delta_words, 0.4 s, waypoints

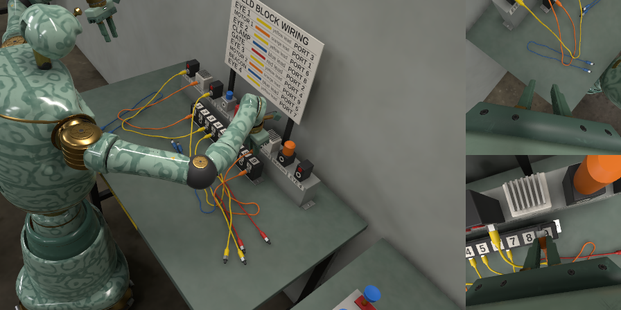R 185 954 967, 18 98 13, 59 0 -81, 13. L -374 822 1384, 31 94 -14, -44 1 -90, 32. Base. Camera 1937, 8 71 70, 99 -12 0

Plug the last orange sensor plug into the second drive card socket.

R right 6 up 2 away 6 ccw 1 close 13 L right 0 B500500500
